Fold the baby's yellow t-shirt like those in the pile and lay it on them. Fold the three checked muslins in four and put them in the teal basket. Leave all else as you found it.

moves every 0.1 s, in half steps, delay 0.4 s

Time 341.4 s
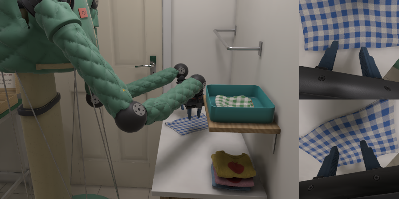C520 R559661601499596527405508469042e482606485 L553661632516595472404509473042e422641633

R512532512496488500500 L498534489493484500500e494498490
R509534511496490500500 L497534488494486501500e494500499
R504520507 L497520495496492500500e501502509
R501506502497498499500
hold
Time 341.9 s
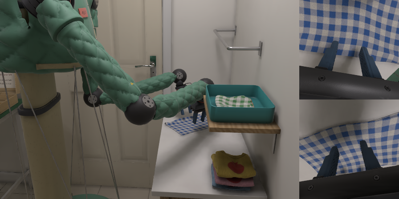C520 R565669603490597521412501453042e490603493 L552668629519592466411501454042e418641636

L499496498
hold
hold
hold
R498496501 L498498501
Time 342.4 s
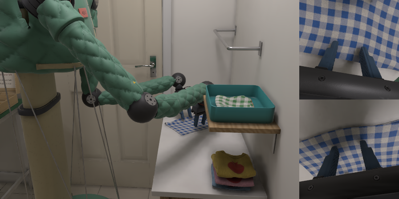C520 R566673604489598519414500449042e492603497 L552672628521591465414500449042e416641636

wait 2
R498498501
hold
R498500501 L498500501
R500506500 L500506500
R501510502 L501510502
R501512502 L501510502
R501512502 L498510501
R500512500 L497512499
R497508499 L497510499
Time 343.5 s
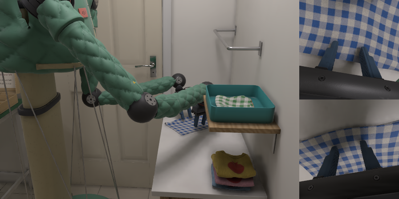C520 R566674604489598519414500449042e492603498 L552674628520591465414500449042e416641636

R497504499
hold
hold
hold
R497504499500500500494 L500502500500500500494
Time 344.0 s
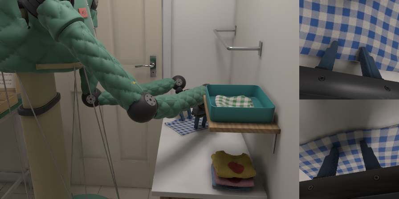C520 R567677605489598519414500449042e492603499 L552676628521591465414500449042e416641636

hold
R497504499500500500494 L497502499500500500494
L497502499
R497504499500500500493 L497502499501500502493
hold
L498502501500500500500
R497504499500500500494 L498502501500500500494
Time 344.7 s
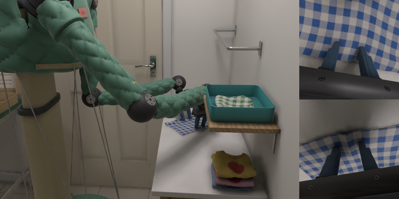C520 R567677605489598519414500449036e492603499 L552676628521591465414500449036e416641636

hold
R497504499500500500494 L497502499500500500494
hold
hold
R497504499500500500493 L497502499500500500494
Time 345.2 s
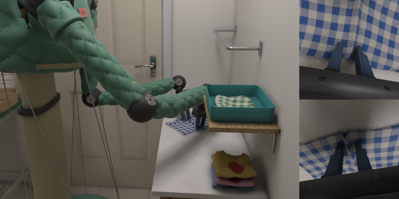C520 R567677605489598519414500449024e492603499 L553676628521591465414500449023e416641636

hold
R497504499500500500496 L497502499501500502496
hold
L498502501500500500497
hold
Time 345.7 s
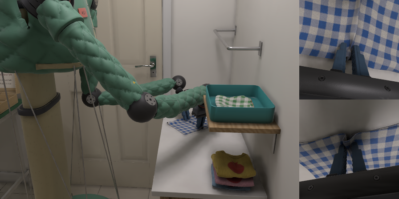C520 R567677605489598519414500449012e492603499 L553676628521591465414500449012e416641636

hold
hold
hold
L497502502501500502490
hold
